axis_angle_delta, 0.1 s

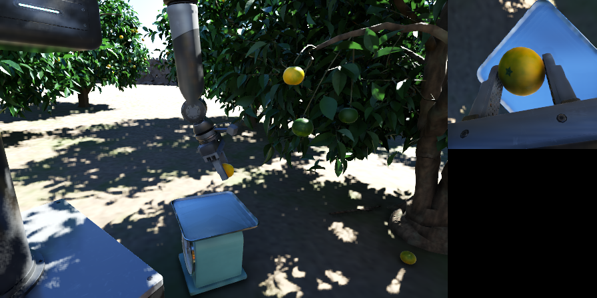R 151 567 398, 33 30 -89, 46 -88 -12, 49. Camera 564 -10 695, -57 77 -30, 80 60 4

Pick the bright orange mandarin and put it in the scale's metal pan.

position: -2.3 -0.3 -5.3; rotation: -0.17 -0.04 0.98 4.6; gripper: 4.4
